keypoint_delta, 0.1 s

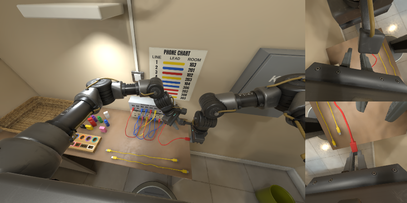R 232 585 260, 0 100 0, 17 0 99, 10. L 152 533 320, 49 85 -18, -64 21 -74, 25. Base. Camera 1571, 0 72 70, 100 0 0

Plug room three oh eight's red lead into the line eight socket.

R500500500502500510498500490 L497503485523486494513490502 B500500500
